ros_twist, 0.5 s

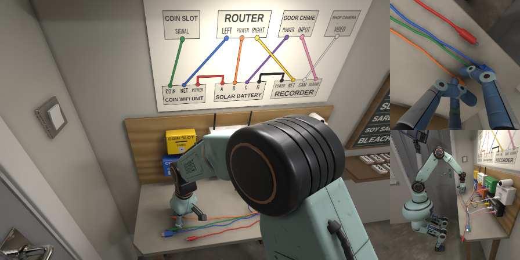R 437 195 782, 0 6 -100, -11 99 6, 25, tips 0 29 102, 16 9 147, -13 7 145. Base. Head -8 34. Camera 69 198 1428, 82 -11 -56, -13 -99 0

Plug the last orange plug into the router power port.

twist: {linear: {x: 0.000, y: 0.000, z: 0.000}, angular: {x: 0.00, y: 0.00, z: 0.00}}
gripper: {position: 0.037}
thumb: {thumb_x: 0.000, thumb_y: -0.003, thumb_z: -0.005}
index: {index_x: 0.000, index_y: 0.000, index_z: 0.000}
middle: {middle_x: -0.021, middle_y: 0.017, middle_z: 0.007}
cmd_vel: {linear: {x: 0.000, y: 0.000}, angular: {z: 0.000}}
head: {pan: 0.00, tilt: 0.00}
